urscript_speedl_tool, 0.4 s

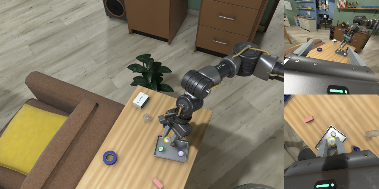R 32 936 414, -37 90 -25, -57 -1 82, 27. L -30 743 61, -20 7 98, 97 13 19, 110. Camera 1033, -7 83 56, 100 8 0

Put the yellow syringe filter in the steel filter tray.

speedl(in_tool([-0.034, -0.043, 0.073, 0.15, -0.02, -0.25]), a=5) # right
rq_move(207) # right
speedl(in_tool([0.000, 0.000, 0.000, 0.00, 0.00, 0.00]), a=5) # left
rq_move(0) # left
